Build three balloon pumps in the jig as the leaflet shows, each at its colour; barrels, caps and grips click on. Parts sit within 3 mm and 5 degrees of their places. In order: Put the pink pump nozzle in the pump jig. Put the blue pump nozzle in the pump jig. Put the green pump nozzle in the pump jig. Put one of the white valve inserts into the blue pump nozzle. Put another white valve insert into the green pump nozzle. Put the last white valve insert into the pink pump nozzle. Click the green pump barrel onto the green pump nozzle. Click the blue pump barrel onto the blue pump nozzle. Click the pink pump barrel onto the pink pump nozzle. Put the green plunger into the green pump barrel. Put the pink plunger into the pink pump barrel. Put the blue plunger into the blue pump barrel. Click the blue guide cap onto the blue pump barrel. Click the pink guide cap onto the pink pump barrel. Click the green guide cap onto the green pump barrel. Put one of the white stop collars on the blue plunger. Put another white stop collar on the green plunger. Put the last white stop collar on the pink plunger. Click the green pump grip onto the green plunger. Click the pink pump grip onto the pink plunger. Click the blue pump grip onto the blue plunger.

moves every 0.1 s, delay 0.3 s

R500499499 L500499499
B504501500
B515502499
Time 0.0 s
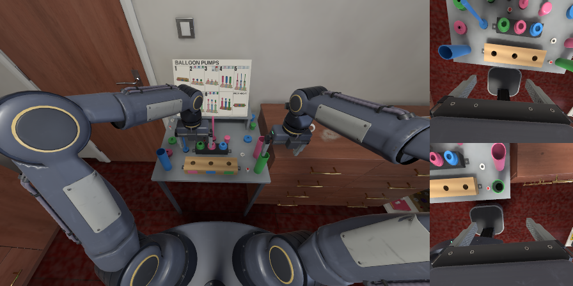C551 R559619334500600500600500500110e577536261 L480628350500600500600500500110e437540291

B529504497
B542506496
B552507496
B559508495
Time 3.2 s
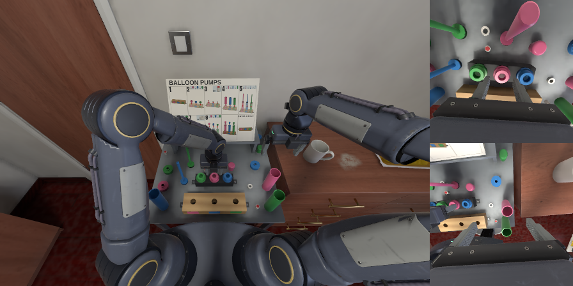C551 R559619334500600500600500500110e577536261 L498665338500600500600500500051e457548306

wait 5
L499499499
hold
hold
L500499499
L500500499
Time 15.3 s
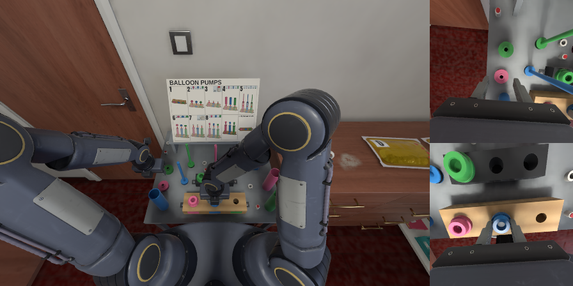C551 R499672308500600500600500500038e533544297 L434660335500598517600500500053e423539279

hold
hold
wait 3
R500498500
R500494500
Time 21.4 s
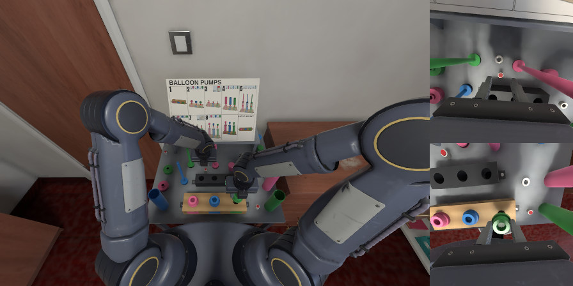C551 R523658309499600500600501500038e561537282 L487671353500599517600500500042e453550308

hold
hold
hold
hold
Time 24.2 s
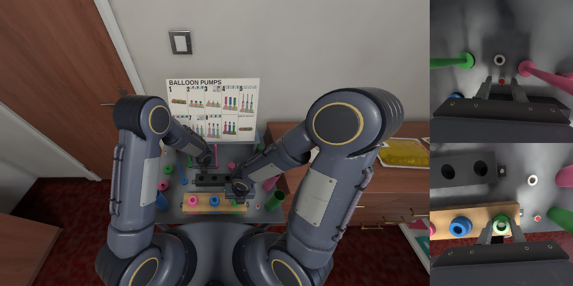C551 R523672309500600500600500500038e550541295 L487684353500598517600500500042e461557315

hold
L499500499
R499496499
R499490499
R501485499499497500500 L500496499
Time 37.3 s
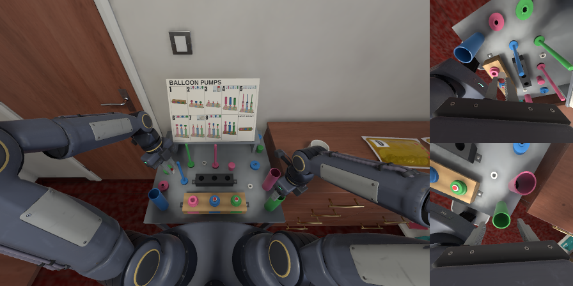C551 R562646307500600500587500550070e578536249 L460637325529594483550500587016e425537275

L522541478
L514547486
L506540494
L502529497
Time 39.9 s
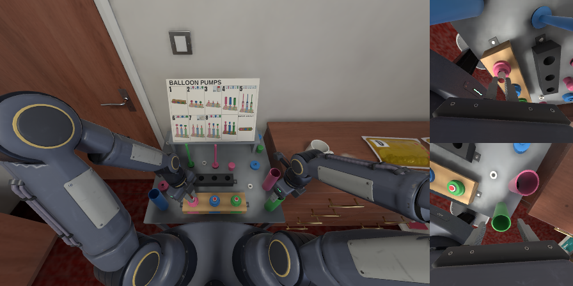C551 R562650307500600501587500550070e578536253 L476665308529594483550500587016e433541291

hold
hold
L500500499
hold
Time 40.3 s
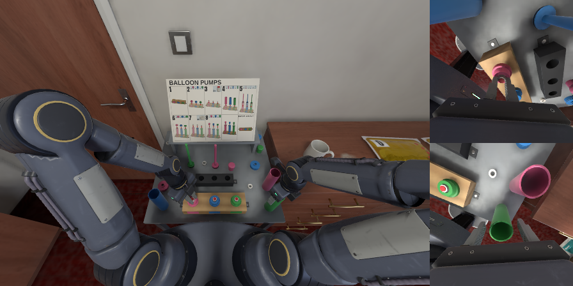C551 R562657306500600500587500550070e578537261 L476668308529594483550500587016e434542295

R499500499
hold
hold
R500499499500500500460 L499500499500500500540
R500499499500500500460 L499500499500500500540
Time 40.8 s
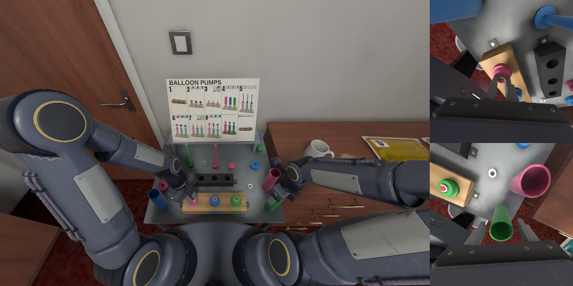C551 R562657306500600501587500550070e578537261 L476668308529594483550500587016e434542295

R500499499500500500460 L500500499500500500540
L500500499500500500540
R500500499500500500460 L500500499500500500540
R500500499500500500460 L500500499500500500536
R500500499500500500490
R500500499500500500490
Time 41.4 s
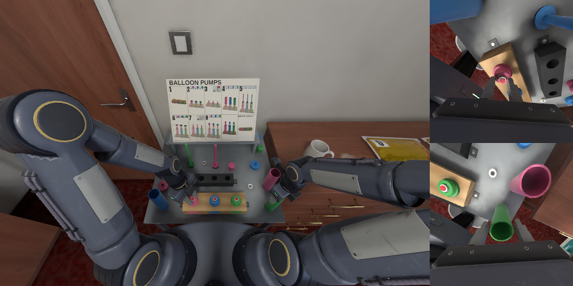C551 R562657306500600500587500550050e578537261 L476668308529594483550500587034e434542295

R500499499500500500490 L500498499
R500494499 L500493499
R498486500 L499486500501501500500
R493474500 L495477499503504502500
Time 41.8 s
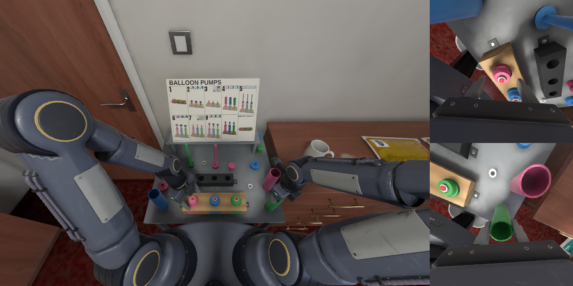C551 R562657306500600500587500550045e578537261 L476668308529594483550500587070e434542295

R485466500 L490470499504508504500
R472465500 L480467499505512506500
R461470501 L468469500506515507500
R454475503 L458473499507516507500
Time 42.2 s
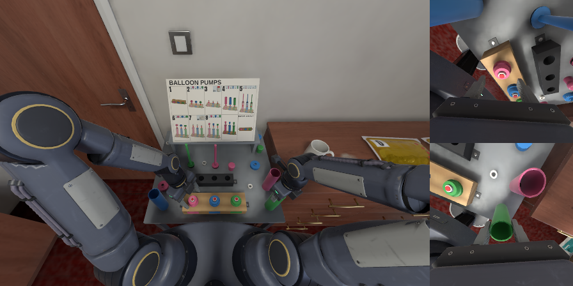C551 R561652307500600500587500550045e578536255 L475663308528595484552499586070e433539288

R452479503 L453477499507515507500
R451480502 L450479499507515508500
R453482502 L450482499507515508500
R459490501 L457490499506514508500
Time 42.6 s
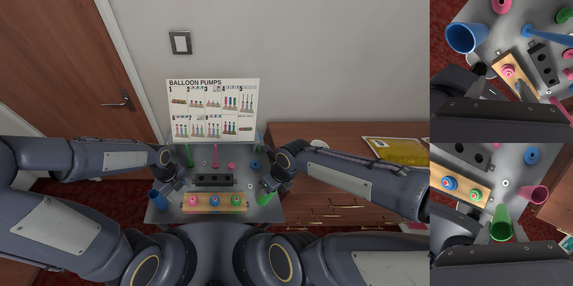C551 R547639308500600500587499550045e578537251 L463650308516598488568497574070e425535270

R467498501 L467498499505513507500
R480506501 L482505500504509505500
R493511500 L494510500502505502500
L499508499501502501500
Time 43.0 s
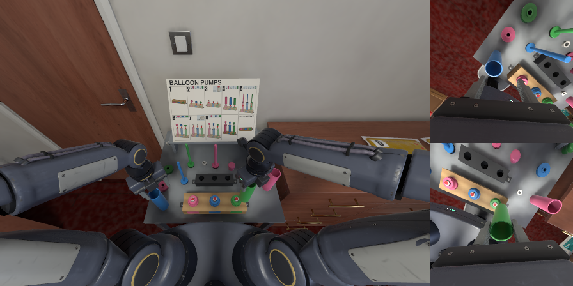C551 R526632309500600500587500550045e576536264 L442643309503600497583499555070e418537251

R501503499 L500503499
hold
hold
hold
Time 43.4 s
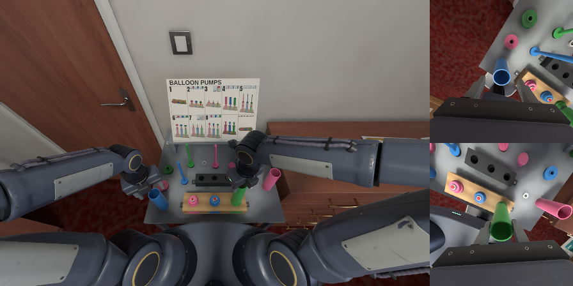C551 R523635309500600500587500550045e574536267 L439646308500600500587500550070e418537252

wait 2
R500504499 L501505499
R500508499 L502512500
R500511499 L501520500
R500511500 L501525499
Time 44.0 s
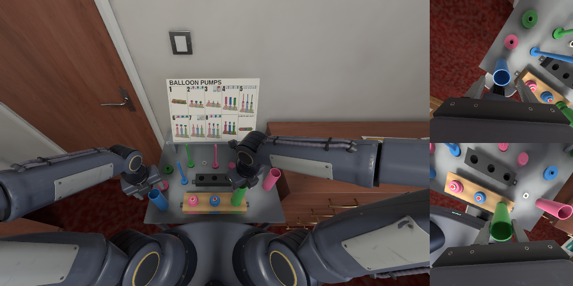C551 R523636309500600500587500550045e574536267 L439646309500600500587500550070e418537252

R500512499 L500522499
R501513499 L500515499
R501513499 L501507499
R501514499 L501502499
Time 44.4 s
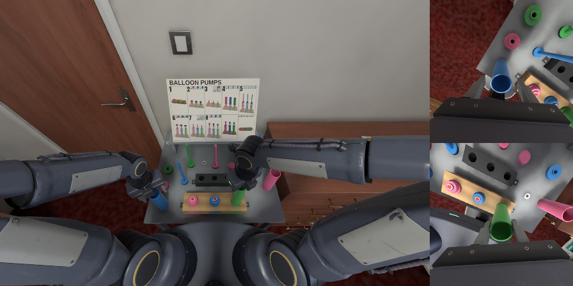C551 R522641309500600500587500550045e573536271 L439656309500600500587500550070e421536263

R501511499
R501509498
R501505499 L500499500
R501501499
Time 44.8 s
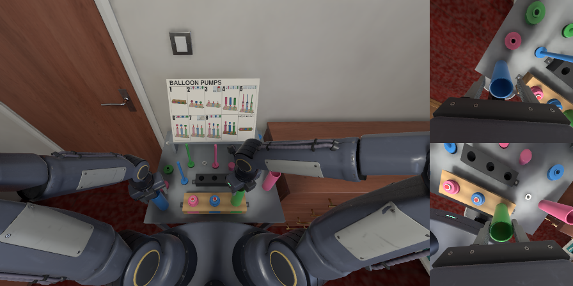C551 R522643310500600501586500550044e572536273 L439658309500600500587500550070e422536266

R501494499
R501488498
R501486499
R501489499
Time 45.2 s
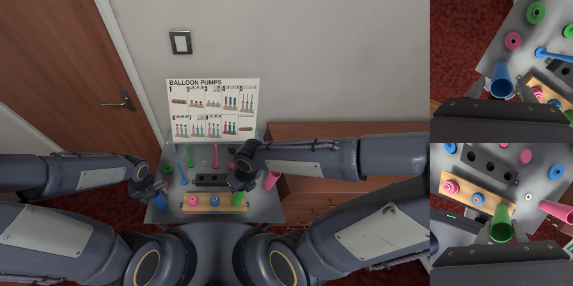C551 R522643309500600500587500550045e572536272 L439658309500600500587500550070e422536265

R500494499
hold
hold
hold
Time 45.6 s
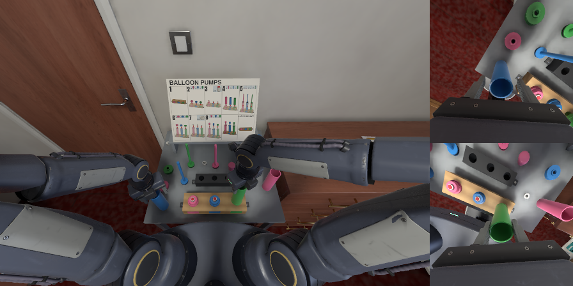C551 R523638309500600500587500550044e574536269 L439657309500600500587500550070e422536265

R501504499
R501509499
R500510499
R500509499
R500505499
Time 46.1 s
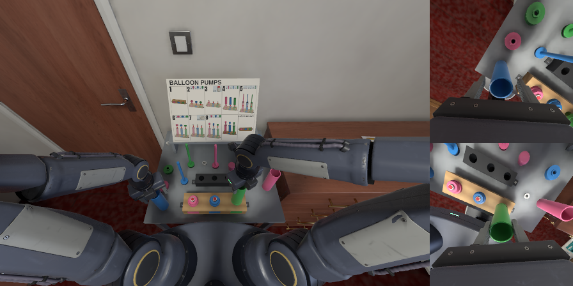C551 R523639309500600500587500550044e573536269 L439657309500600500587500550070e422536265

hold
hold
hold
R501500499500500500526 L500500499500500500460
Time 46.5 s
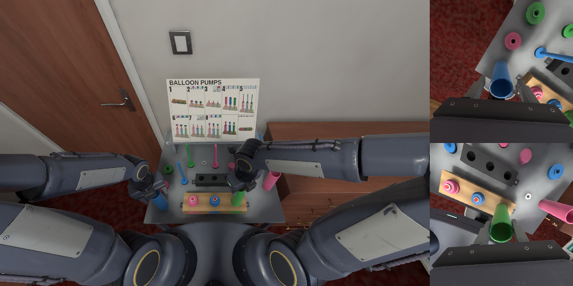C551 R523643309500600500587500550044e572536272 L439657309500600500587500550070e422536265

L500500499500500500460
L500499499500500500460
R500499499
hold
L501500500500500500460
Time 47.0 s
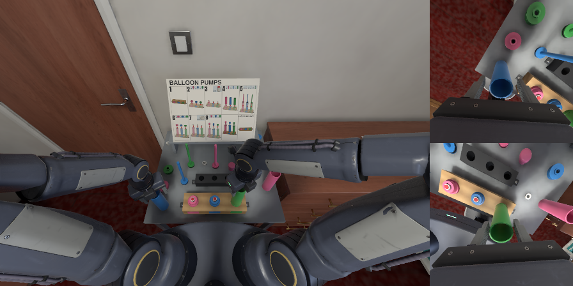C551 R523643309500600500587500550060e572536272 L439658309500600500587500550070e422536265

L500500499500500500490
L500500499500500500490
R500496499 L500497499500500500490
R500490499 L501491499
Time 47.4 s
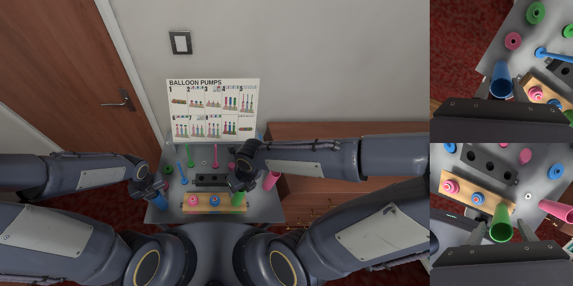C551 R523643309500600500587500550070e572536272 L439657309500600500587500550045e422536265

R501479499 L503479500
R502467500 L506467499
R509465503 L514460499
R521472510 L525458500
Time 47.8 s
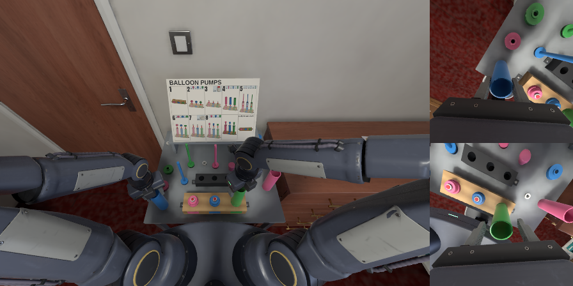C551 R523639309500600500587500550070e574536269 L440653309500600500587500550045e421536260

R534488517 L536465500
R541504521 L544475500
R545514523 L549484500500500500500
R545516523 L551490501
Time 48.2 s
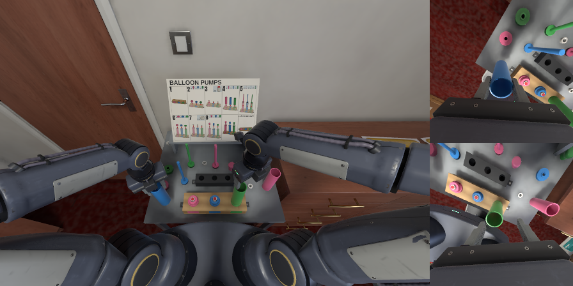C551 R529628312499600500587500550070e577536261 L447639309500600500587500550045e418537251

R546517524 L554493501
R546517524 L554495500
R541518521 L553495500
R534521517 L552495500
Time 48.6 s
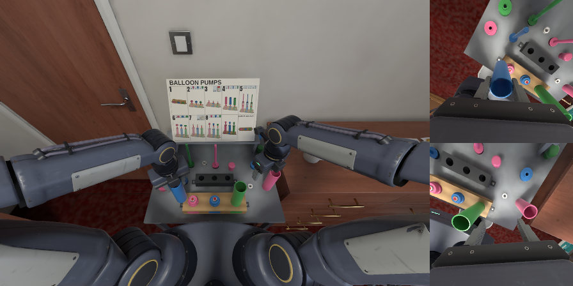C551 R550634323499600500587501550070e577536261 L470632309499600500587500550045e422535261

R523521511 L547498500
R511519505 L540505500
R502512501 L526510499
R499505499 L512513499
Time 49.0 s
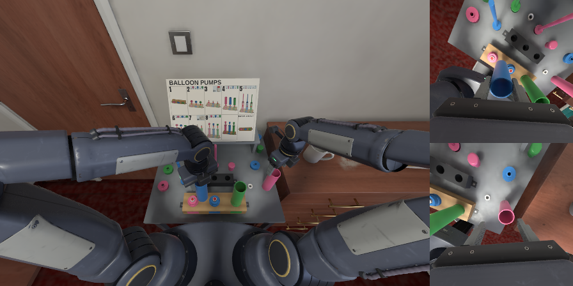C551 R564643330499600500587501550070e578538269 L492630309499600500587501550045e434534272

L504511499
L500505499500500500500
hold
hold
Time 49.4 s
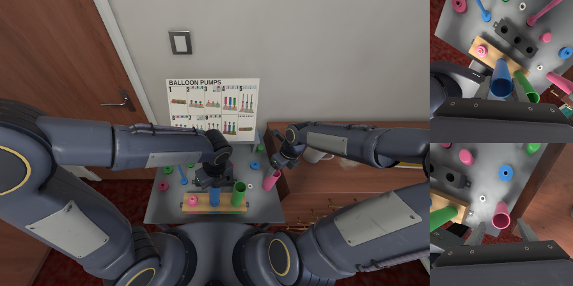C551 R565646331500600500587500550070e578538271 L499635309500600500587500550045e440534277

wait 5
R499504499 L499504499
R499511499 L499509498
R500520499 L499511498
R500525499 L499511499
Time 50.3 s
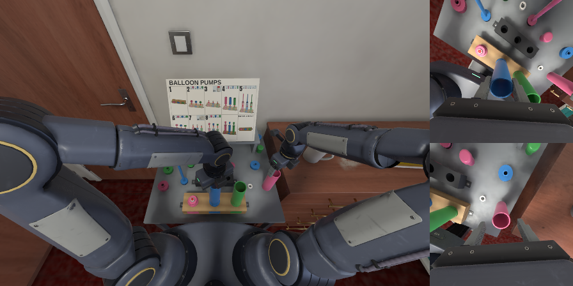C551 R565646331500600500587500550070e578538271 L499635309500600500587500550045e441534278

R499521498 L499512499
R499514498 L500513499
R499506499 L500514498
R500502499 L499515498
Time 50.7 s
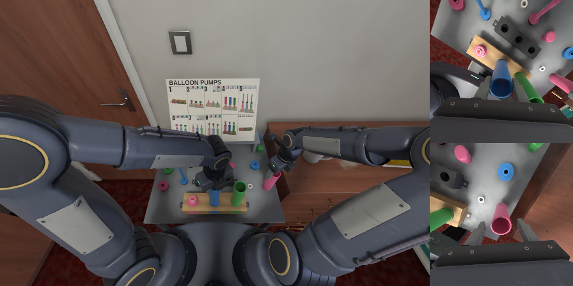C551 R565653331500600500587500550070e579540277 L499640309499600500587501550045e443535280

L499511499
hold
L499504499
L499500499
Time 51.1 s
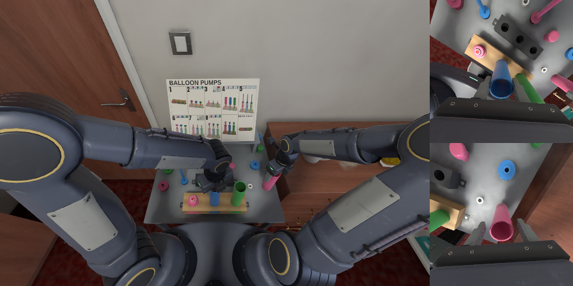C551 R565658331500600500587500550070e579541281 L499644309499600500587501550045e445535282

L499494499
L500488499
L500486499
L500489499
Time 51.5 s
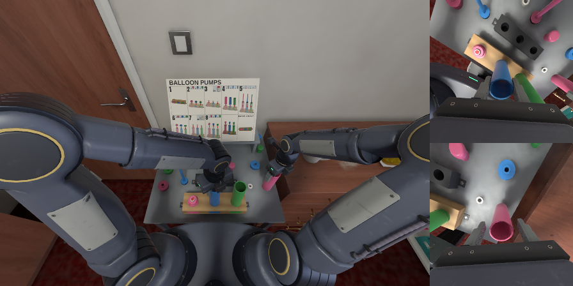C551 R565657331500600500587500550070e579541280 L499643309500600500587500550045e445535282

L500493499
hold
hold
L499500499
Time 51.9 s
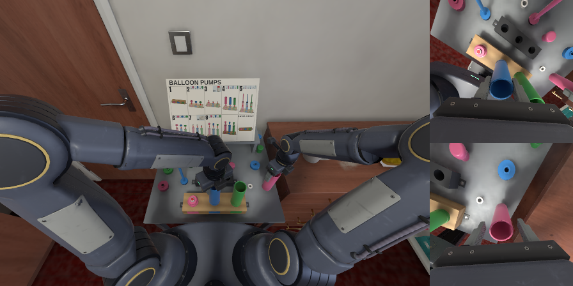C551 R565657331500600500587500550070e579540280 L499639309500600500587500550045e442535280

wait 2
L499504499
L499509499
L500511499
L500508499
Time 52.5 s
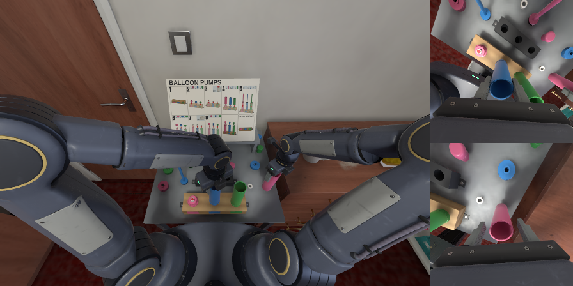C551 R565657331500600500587500550070e579540280 L499639309500600500587500550045e442535279

L499505499
hold
hold
L500499499
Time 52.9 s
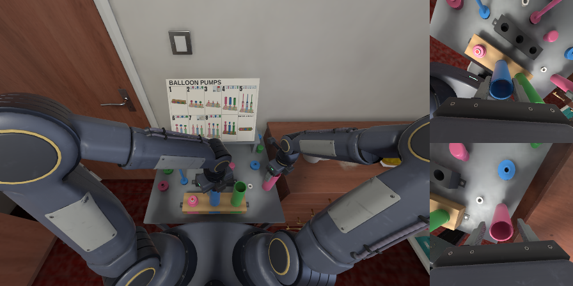C551 R565657331500600500587500550070e579540280 L499643309499600500587501550045e444535281

R499499499500500499460 L500499499500500500516
R499499499500500499460
R499500499500500500460
hold
hold
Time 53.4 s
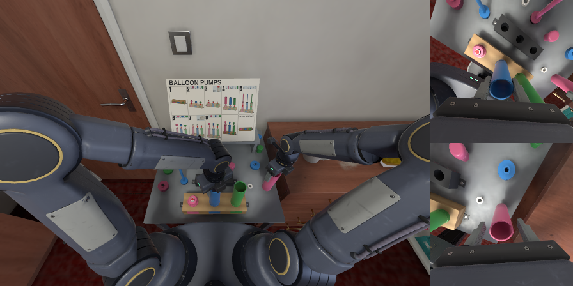C551 R565657331500600500587500550070e578540280 L499643309499600500587501550045e444535281

R500499499500500500460
R500499499500500500460
R500499499500500500490
R499498500500500500490 L499499499
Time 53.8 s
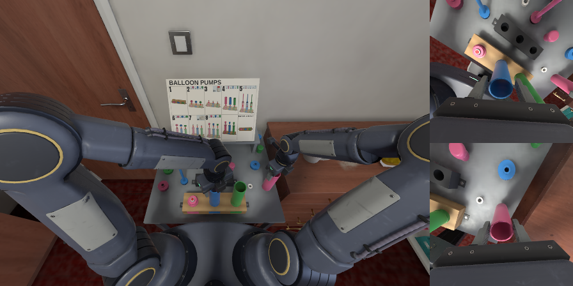C551 R564657331500600500587500550045e578540280 L499643309499600500587501550061e444535281

R499492500500500500490 L499493499
R499483499 L499485499
R500469499 L499472499
R499456499 L496463500500501500500
R499448499 L482470505500504500500
